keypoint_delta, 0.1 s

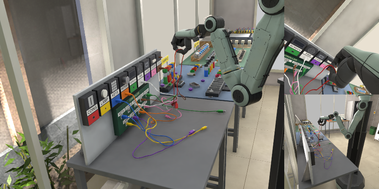R 166 321 1388, -24 89 39, -65 -44 62, 0, tips 20 50 129, 26 61 131, 8 54 76, -13 52 68. Base. Camera 1550, -3 36 93, 100 8 0

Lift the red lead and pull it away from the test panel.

R471525472520502503520504505t507524484i505478482m500500500r500500500
